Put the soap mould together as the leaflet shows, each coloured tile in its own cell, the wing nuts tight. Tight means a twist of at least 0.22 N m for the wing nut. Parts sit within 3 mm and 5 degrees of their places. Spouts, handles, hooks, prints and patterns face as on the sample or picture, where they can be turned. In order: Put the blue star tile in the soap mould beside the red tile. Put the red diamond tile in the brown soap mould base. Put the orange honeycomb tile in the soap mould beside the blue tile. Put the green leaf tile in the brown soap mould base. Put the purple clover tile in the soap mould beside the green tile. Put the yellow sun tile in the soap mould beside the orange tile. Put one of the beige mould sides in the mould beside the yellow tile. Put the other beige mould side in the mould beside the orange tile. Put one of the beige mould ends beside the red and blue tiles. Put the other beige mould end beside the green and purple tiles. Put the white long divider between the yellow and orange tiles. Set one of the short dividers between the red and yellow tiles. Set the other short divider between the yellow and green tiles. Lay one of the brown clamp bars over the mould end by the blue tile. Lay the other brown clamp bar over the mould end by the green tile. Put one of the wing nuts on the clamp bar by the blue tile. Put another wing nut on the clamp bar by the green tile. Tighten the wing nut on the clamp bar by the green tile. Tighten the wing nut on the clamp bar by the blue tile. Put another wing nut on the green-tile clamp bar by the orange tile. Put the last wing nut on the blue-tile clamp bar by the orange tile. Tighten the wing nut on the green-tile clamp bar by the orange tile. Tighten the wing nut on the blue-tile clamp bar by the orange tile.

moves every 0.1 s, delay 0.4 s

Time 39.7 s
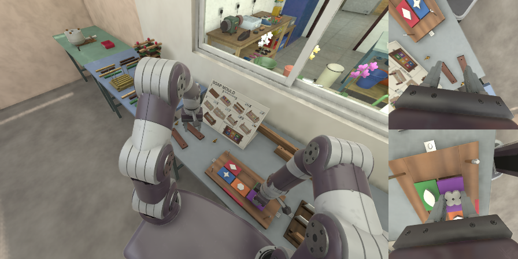C551 R579699296500600501430501429036e575572285 L493645368502600500400502502053e481545315

L474486516501506501500
L485492509501504501500
hold
hold
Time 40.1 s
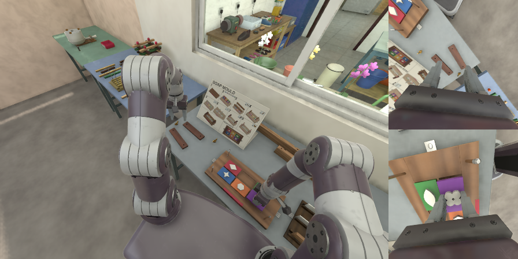C551 R579699296500600501430501429036e575572285 L477637379501600500401501515053e474546318

L500499499
hold
hold
hold
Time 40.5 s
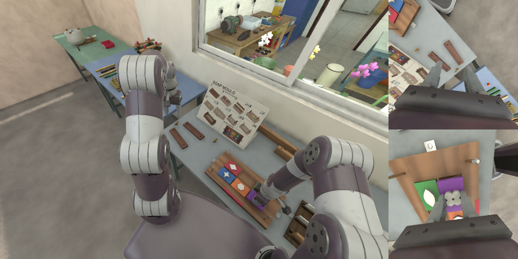C551 R579699296500600501430501429036e575572285 L473635381501600501402501519053e473546320

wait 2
R501500499 L502498498
hold
R501499498
L500499498
hold
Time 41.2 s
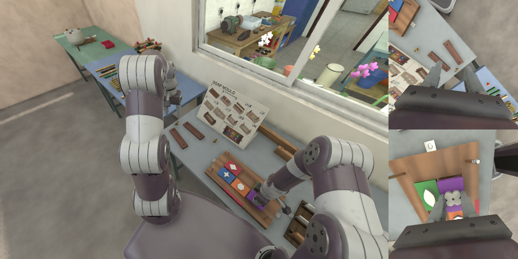C551 R579699296500600501430501429036e575572285 L473635381501600501402500518053e473546320

hold
hold
hold
hold
R500501499
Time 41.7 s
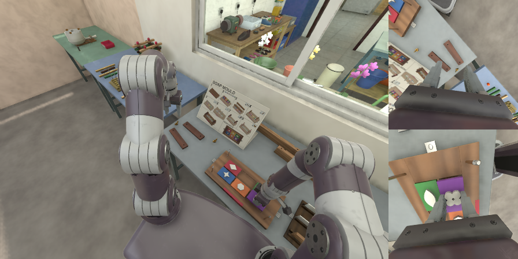C551 R579699296500600501430501429036e575572285 L473635381501600501402500518053e473546319

R500502499
R500503499
R500505499
R500505499500500501500
R500505499
R500504499
R500504499
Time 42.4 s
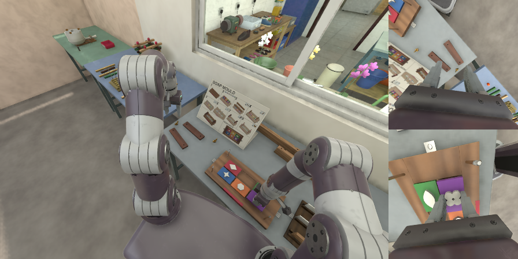C551 R579700296500600501430501429036e575574285 L473635381501600501402500518053e473546319

R500503499
hold
R500500499
hold
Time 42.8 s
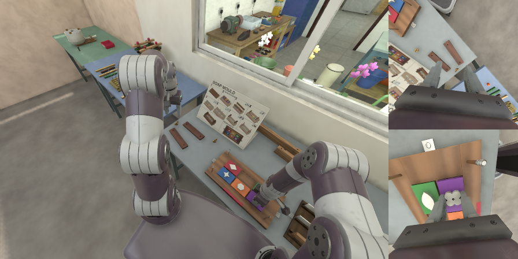C551 R579703296499600501430500429036e575576284 L473635381501600501402500518053e473546319

hold
hold
R500500499500500500512
hold
hold
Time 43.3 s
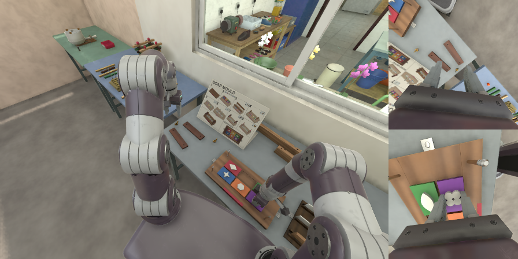C551 R579703296499600501430500429036e575577284 L473635381501600501402500518053e473546319

hold
R501499499
R501494499
R502488500
R508479504500497500500e506480504 Le500501500
R515473509500494500500
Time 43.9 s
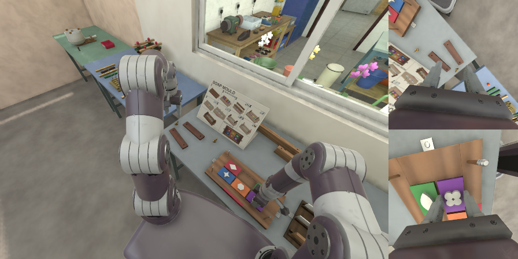C551 R579703296499600501430500429048e575577284 L473635381501600501402500518053e473546319

R523474516500490500500
R531479521500488500494
R536485525500486500500
R538491526500485500500
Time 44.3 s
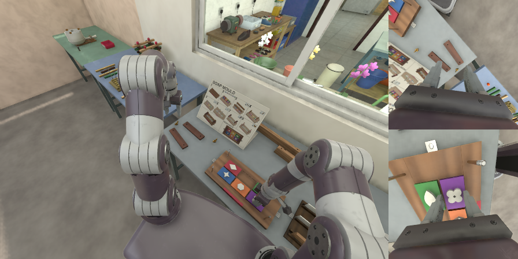C551 R582697297499600501432500427048e578570284 L473635381501600501402500518053e473546319

R540495528501484499500
R539499527501484499500
R537504526500485499500
R532509522500488499500
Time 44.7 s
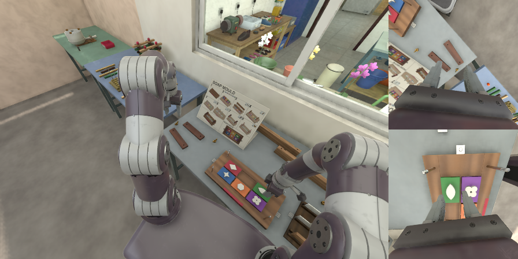C551 R597689308499600500448500414042e584567283 L473635381501600501402500518053e473546319

R523511516501491499500
R513510509501494499500
R505505503
R501501500
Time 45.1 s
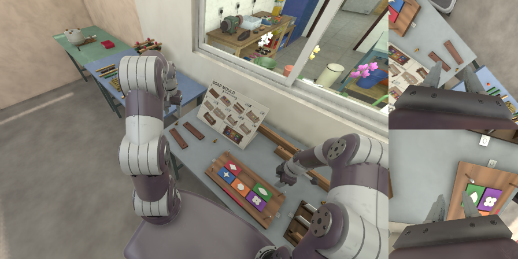C551 R610690318499600500466500406042e591575287 L473635381501600501402500518053e473546319

hold
hold
hold
hold
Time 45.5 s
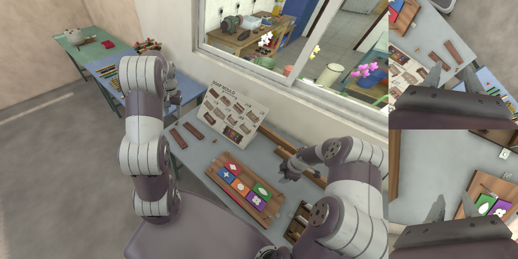C551 R615693322500600500473500404042e593578288 L473635381501600501402500518053e473546319

B502502497
B508507490
B516514478
B525522466
B533529455
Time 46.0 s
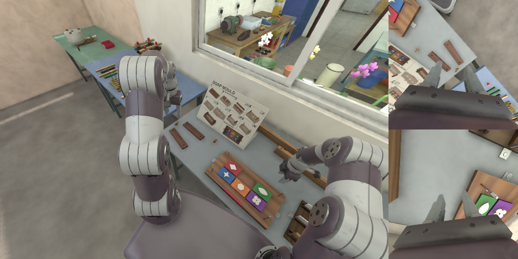C551 R615694322500600501472501404042e593578288 L473635381501600501402500518053e473546319

B541534446
B546538439
B551542432
B552543430
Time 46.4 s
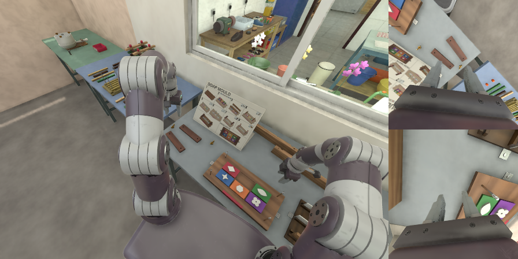C551 R615693323500600501472501404042e593578291 L473635382500600501402500518053e474546324

B553543429
B553543430
B551541433
B547539437
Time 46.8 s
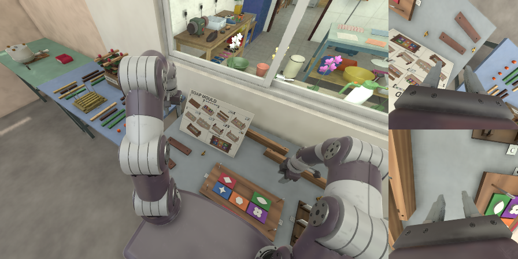C551 R616693322500600501472501404042e594578290 L473635381501600501402500518053e475546324

B541534444
B534529454
B526523465
B518516475
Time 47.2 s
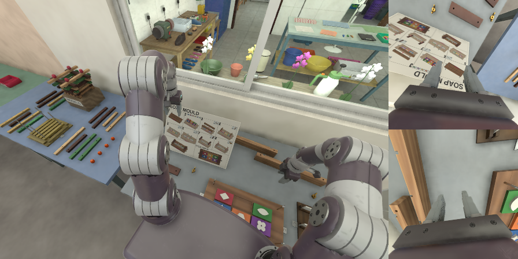C551 R616693321500600501472501404042e594578289 L473636381501600501402500518053e474546322

B509508487
hold
hold
hold
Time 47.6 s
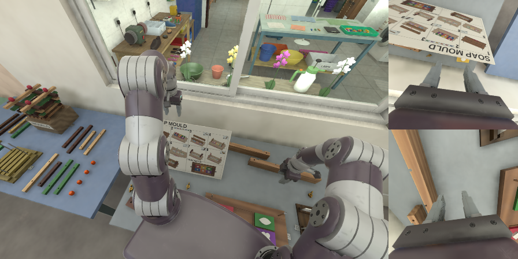C552 R615694321500600500472501404042e593578287 L473636380500600501402500518053e473546318

hold
hold
R503498506 L497506504500495500500
R507496511 L493513506500488500500
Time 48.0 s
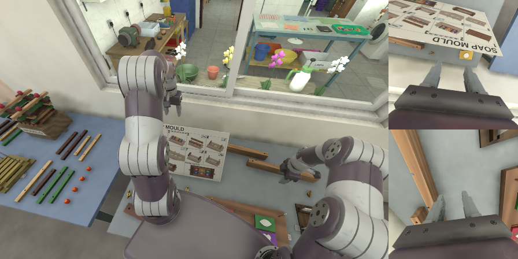C551 R615693321500600501472501404042e593578289 L473635381501600501402500518053e473546319

R513495520 L488524511500478500500
R517495527 L484534516500469500500
R518498529 L482541518500464500500
R516501526 L482545519500461500500
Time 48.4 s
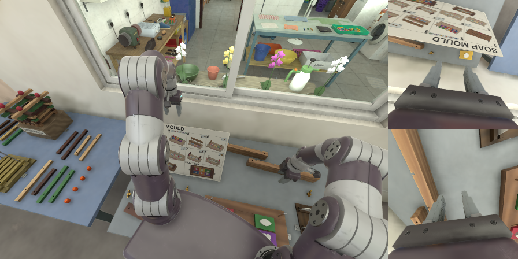C551 R616693323500600500472501404042e593579289 L472637382501600501401500514053e472548321

R510503516 L484548516501461501500
R505503507 L486549513501462501500
R502502501 L489550509501468501500
L490553507501475500500
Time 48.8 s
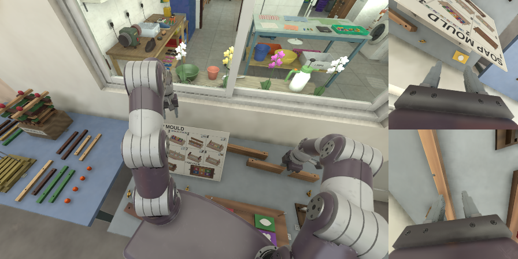C551 R623692334500600500472500404042e596586293 L466652389501600500405501470053e469558332

L487555506501488500500
L484553506501502500500
L483548505501513500500
L484542503502517500500
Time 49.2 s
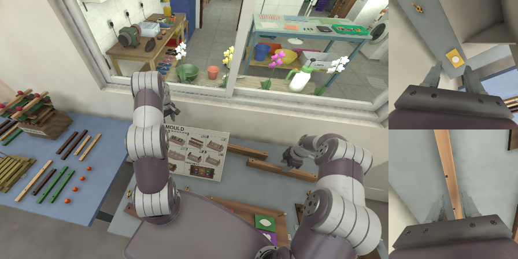C551 R625693337500600500472501404042e596588294 L460676395500600500433500425053e466573343

L489529501502514501500
R500499498 L493517500501509501500
L497506500501505501500
hold
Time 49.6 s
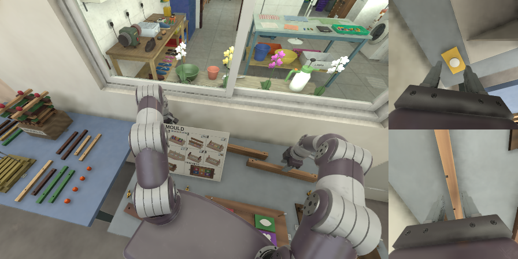C551 R625694337500600501472501404042e596588294 L454694397501600500428500431053e461589349

hold
hold
hold
hold
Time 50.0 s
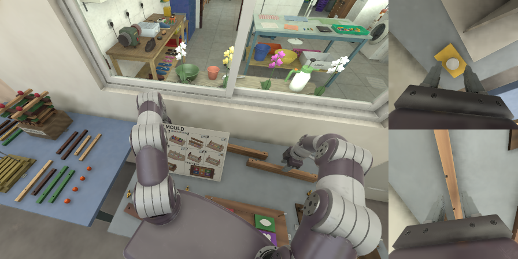C551 R625693337500600501472501404042e596588294 L451701398500600501420500440053e460593350

R500502498 L501502499500498499500
R501506498 L501506499500497499500
R501510498 L501511499500497500500
R500513498 L501512500500497500500
R500514498 L501510499500497500500
R500513498 L501505499
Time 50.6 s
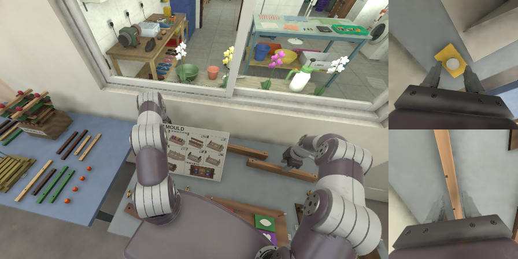C551 R625694337500600501472501404042e597589294 L452702398500600501421501439053e460594350

R500509498500499500500 L501502499
R500505498
R500502499500500500500
hold
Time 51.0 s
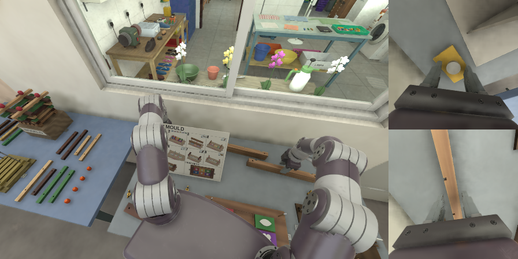C551 R625700337500600500472500404042e597593295 L452707398500600501424500436053e460598351

hold
L500499499500500500460
L500499499500500500460
L500499498500500500460
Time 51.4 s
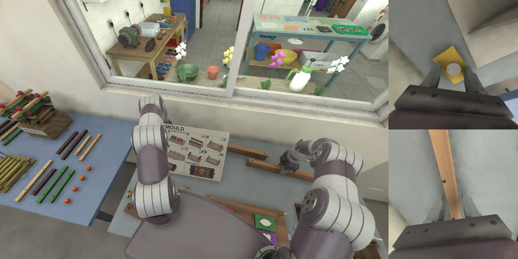C551 R625702337500600500473500404042e597595295 L452707398500600501424501436053e460598351

L500498498500500500490
L500498499500500500490
R501499498500500500460 L500498499500500500490
R501499498500500500460
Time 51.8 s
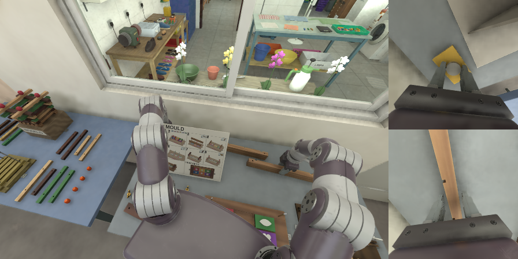C551 R625702337500600500473500404042e597595295 L452707398500600501424500436032e460598351

R500499499500500500460
R500499499500500500490
R500499499500500500490
R500499499500500500490
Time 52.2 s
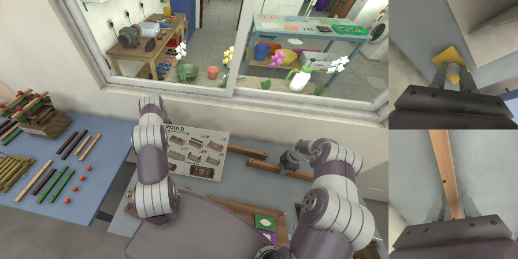C551 R625702336500600500473500404027e598595295 L452707398500600500424500436032e460598351

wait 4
R499493498501501500500 L501492499
R496485496501503500500 L502483498
R490472492500510500500 L504467497501499500500
R482463486499517500500 L505455495500497500500
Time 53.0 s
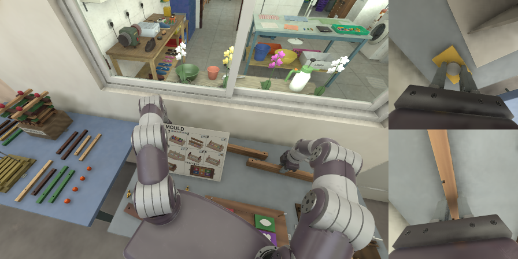C551 R625702337500600500473500404023e597595295 L452707398500600500424500436032e460598351

R474461480499525500500 L507445494500497500500
R466465476500531501500 L507443493499497500500
R462469474500535501500 L508441494499497500500
R461472473499537501500 L508442495499497500500
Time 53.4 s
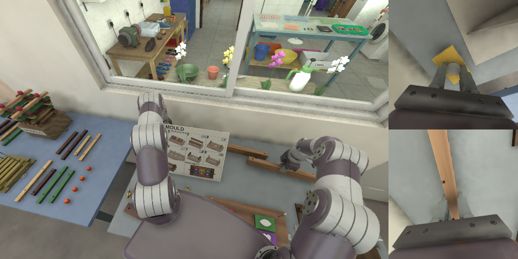C552 R622695334501600500463501407023e594584292 L453698397500600501424501435032e461588348

R461476472499537501500 L509442495500497500500
R461478472499537501500 L509442494
R460478471499538501500 L511442490499500499500
R460478472499537501500 L514445487499504499500
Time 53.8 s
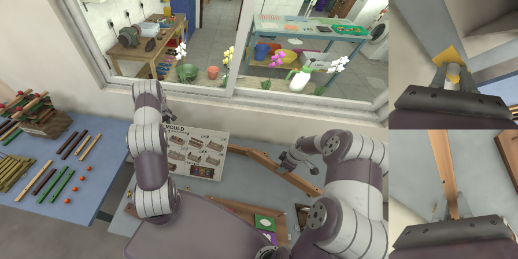C551 R609681326501600501426501433023e585567285 L456675396500600501427501431032e464571341

R461479473499536500500 L519449481500510500500
R464481475499534500500 L524455475500517500500
R473485480499526501500 L530464467499524500500
R483490486499516501500 L534473462498530500500
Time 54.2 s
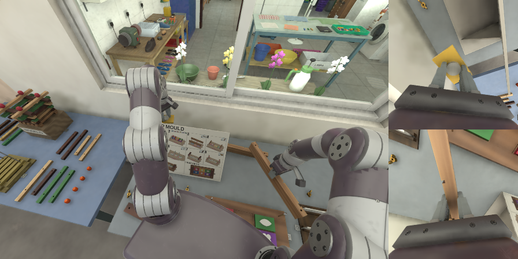C551 R592672315501600501402501481023e575556276 L460652393500600501428501430032e467557332

R492495493500508501500 L537483458499535500500
L537491457499538500500
L536497456500539500500
R500498499500500500500 L536499456499539499500
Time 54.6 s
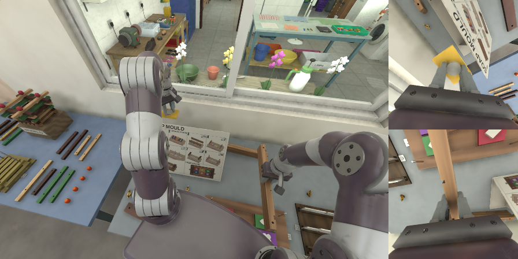C551 R580665307501600500403501524023e568549269 L471635382500600502412501452032e473545318

L536501456499540499500
L536502456499541500500
L534504456499540500500
L533506457499540499500
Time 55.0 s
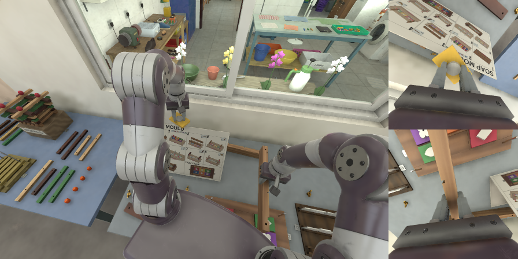C551 R578665306500600500404500528023e567549269 L486633365500600502400500504032e478538304

L531510460499540499500
L529514461500540500500
L526519463500540500500
L523524464499540499500
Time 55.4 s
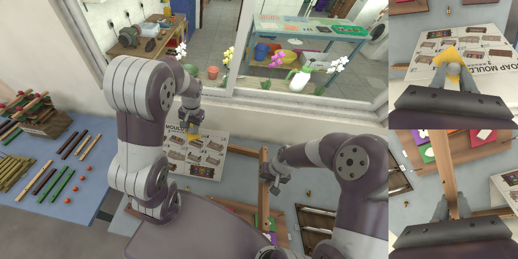C551 R578665306500600500404500528023e567549269 L500634348500600501418499557032e480536294

L520529466499540499500
L518534468499540499500
L515539470500540500500
L513542472500540500500
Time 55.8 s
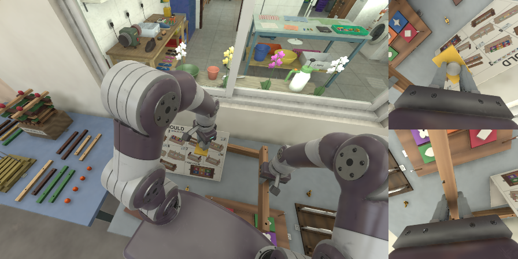C551 R578665306500600500404500528023e567549269 L512641333500600502462498592032e484537291

L511544473500539500500
L509541475499535499500
L506532480500528499500
L504521487500519499500
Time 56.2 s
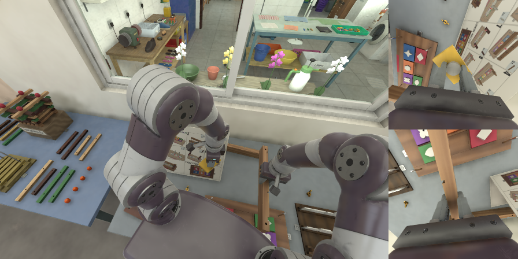C551 R578665306500600500404500528023e567549269 L520656321500600501518499598032e493541295

L502510493500509499500
hold
L499500499500501500500
hold
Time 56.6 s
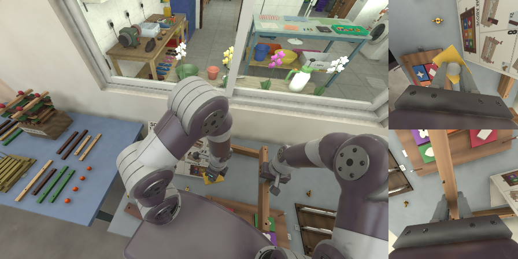C551 R578665306500600500404500528023e567549269 L523671312500600501559499581032e504549298

hold
hold
hold
hold
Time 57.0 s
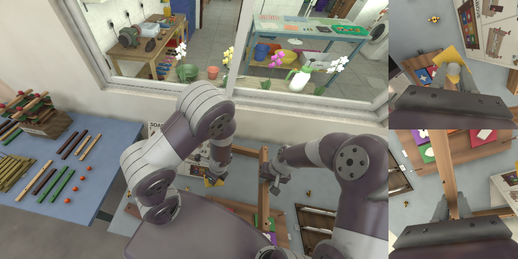C551 R578665306500600500404500528023e567549269 L524673311501600501563499578032e505549299

R498498499 L498500499
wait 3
B499497495
B495488483
B490476465
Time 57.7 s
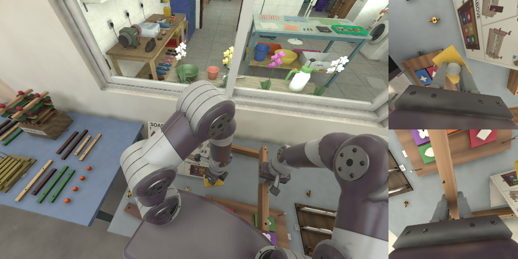C551 R578665306500600500404500528023e567549269 L523673311501600501563499578032e505550299

B486465449
B483458438
B481454434
B482457438
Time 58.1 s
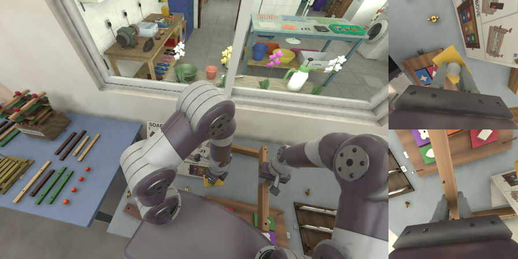C552 R578665305501600499404501528023e570549265 L524673310501600500563499578032e509549295

B485464447
B489475462
B495488481
hold
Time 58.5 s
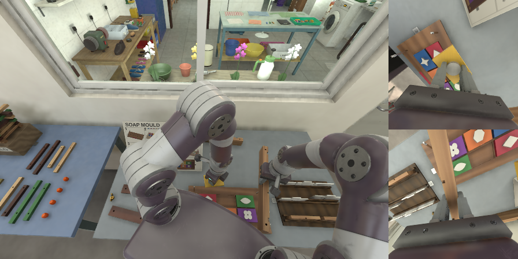C551 R577665306500600500404500528023e565549269 L523673311500600501563499578032e504550299

hold
hold
hold
hold
